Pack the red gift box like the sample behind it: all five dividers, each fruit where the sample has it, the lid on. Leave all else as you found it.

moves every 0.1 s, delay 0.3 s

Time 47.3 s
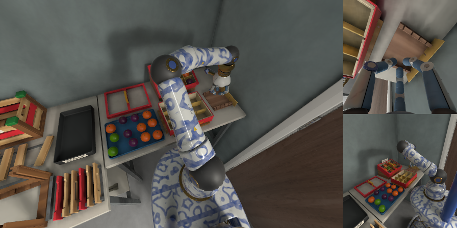C556 R571646389511599511593486535016t500484646i514508647m486508646e498572340 E484556

R519514510501500498500
R508510505
R503504502
hold
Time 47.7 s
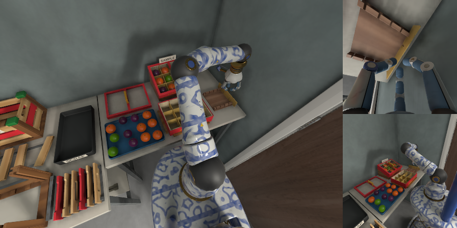C556 R587649397515598513592481535016t500484646i514508647m486508646e510578347 E484556

hold
hold
R499508499500500501500
R498516499500499502500
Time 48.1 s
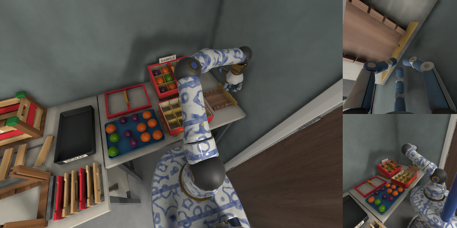C556 R589651398516598513592480535016t500484646i514508647m486508646e510579347 E484556

R499518499
R500515499500500501500
R500508500
R500503500
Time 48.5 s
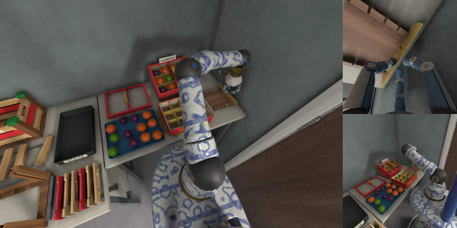C556 R588657398514598513592482536016t500484646i514508647m486508646e511580348 E484556

hold
hold
Rt500502500i498498500m502499500
Rt500504500i496497500m504498500
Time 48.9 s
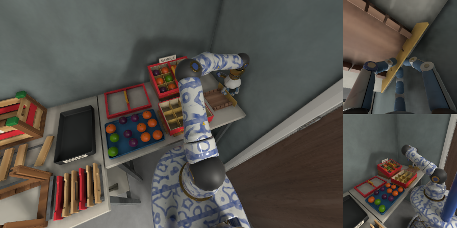C556 R588659398514598513592482535016t500484646i514508647m486508646e511581348 E484556

Rt500504500m504498500
Rt500504500i495498500m504498500
Rt500504500i495498500m504498500
Rt500503500i495497500m504498500
Rt500499500i495496500m505497500
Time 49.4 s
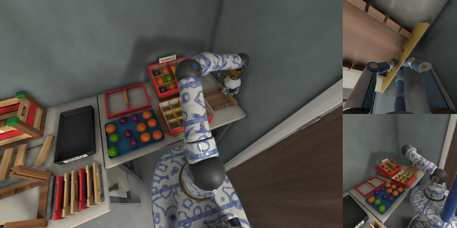C556 R588659398514598513592482535008t500488646i510506647m489506647e511581348 E484556

Rt500506497i493495495m507495496
Rt500518490i480488484m519488485
Rt500528482i471483472m529483472
R500497500t500529480i469482470m531482470
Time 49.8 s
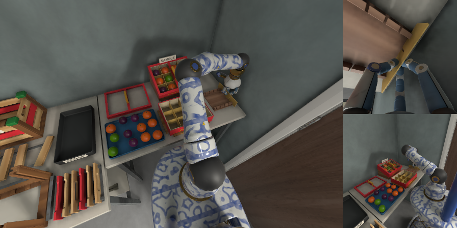C556 R588659398514598513592482535002t500488647i506504648m493504647e511581348 E484556

R500487500t500527481i469481469
R500476500e499493496
R500467500i470481470e499489494
R498463499e499485492
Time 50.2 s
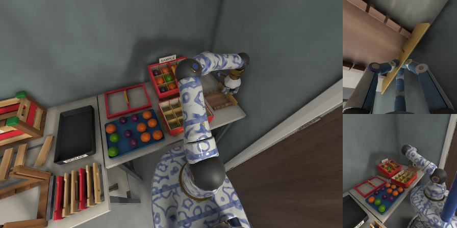C556 R588657398514598513592483535000t500491646i505504646m495504645e511580348 E484556

R489469495e492484490
R478480489499500501500e482486488
R467490483499500502500e473487485
R461496478499500503500e467487481
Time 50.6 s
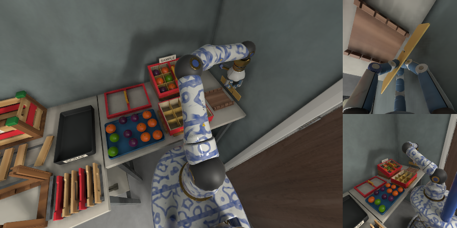C556 R586642397514598513592482535000t500491645i505504645m495504645e509574344 E484556

R457499476499500503500e465488478
R456500477498500503500
R455500477
R456500476498500502500
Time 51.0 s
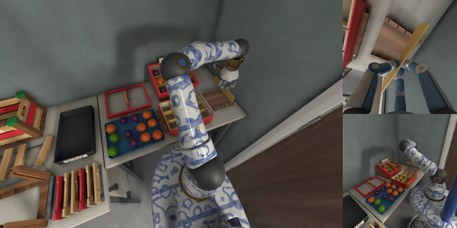C556 R570639388510599513592486535000t500491645i505504645m495504645e495568336 E484556

R456500476498500503500e470494471
R456500476498501503500e471497471
R457502477498501503500e473497470
R461504479498500503500e477498472
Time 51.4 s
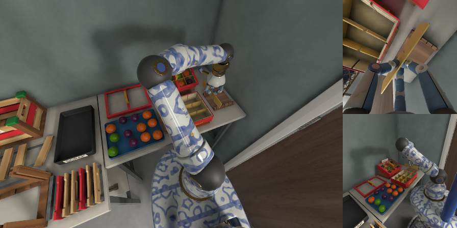C556 R550639378507599511593490536000t500491645i505504645m495504645e481563323 E484556

R472509485e484501481
R484512491499500501500e490503491
R493509496
R498504499
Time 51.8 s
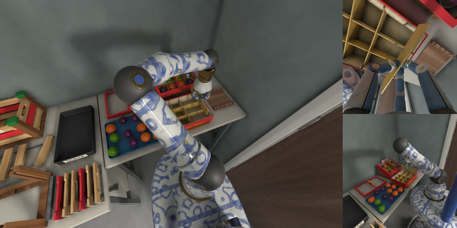C556 R533642369503600509593494536000t500491645i505504645m495504645e471563311 E484556

hold
R500500500
hold
hold
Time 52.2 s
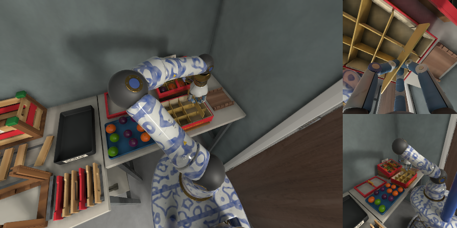C556 R531644368503600509593494536000t500491645i505504645m495504645e469563310 E484556

R501501499
R501503499501499499500
R501505500
R500505500
R500505500
R500505500
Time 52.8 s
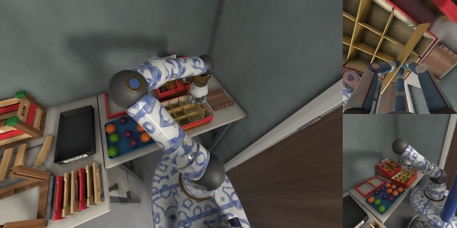C556 R531645368503599510593493536000t500491645i505504645m495504645e469564310 E484556

R500506500
R500506500
hold
hold
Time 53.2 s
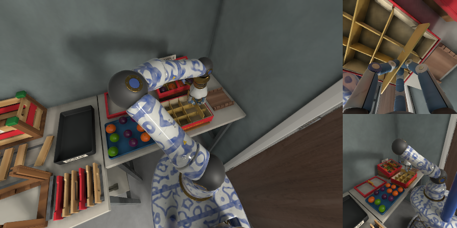C556 R531648368503599510593493536000t500491645i505504645m495504645e469564311 E484556

hold
R500513500
R500525500e498510510
R500526500
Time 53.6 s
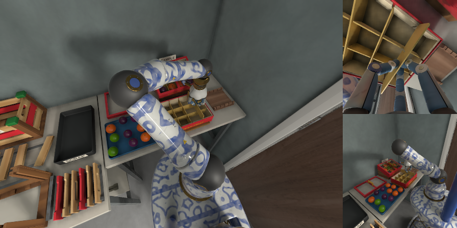C556 R531649368503599510593493536000t500491645i505504645m495504645e469564311 E484556

R500523499
R501515499
hold
R500501500
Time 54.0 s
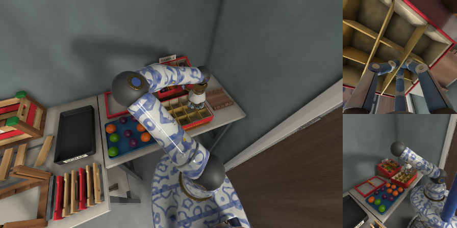C556 R531660368503599510593493536000t500491645i505504645m495504645e469568315 E484556

Rt500526482
Rt500520487i476485479m524486480
Rt500507496i491494494m509495494
R501501500t500499500i501500500m499500500
Rt500499500i501500500m499500500
R501501501t500499500i501501500m498501500
R501499500t500498500i501501500m498501500
R501494500t500495500i506503500m494503500
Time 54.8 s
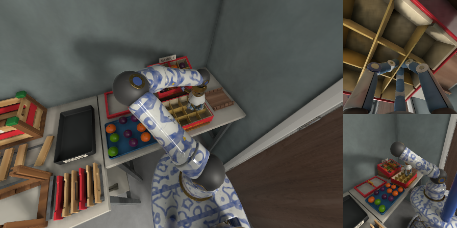C556 R531661368503599510593493536002t500489646i507505646m494505645e469568316 E484556

R500479500t500494500i508504500m492504501
R499468500t500496500i506503500m492503501e499491487
R499478499t500499500m496501501
R499492500i501500501
hold
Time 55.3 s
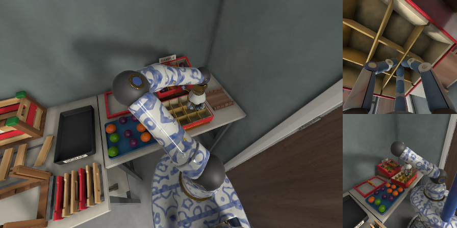C556 R531654368503599510593493536014t500483646i512508646m488508646e469566312 E484556

hold
R490496495499498500500t500497500i503501499m497502500
R479492491499497500500t500491500i508504499m492505500
R467494485499496500500t500486500i513507500m488507500
